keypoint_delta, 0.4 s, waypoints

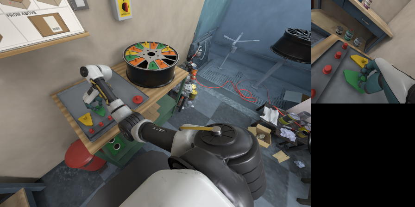R -319 529 359, 0 100 0, -77 0 -64, 8, tips 15 34 124, 24 56 126, 6 59 125, -9 40 63, -21 38 55. Base. Head -40 49. Camera 1371, 4 80 60, 100 -6 0

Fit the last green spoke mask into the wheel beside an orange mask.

R513414548496499489503499510t501511496i498494498m501496499r500500500l501500501 B500500500 E500500
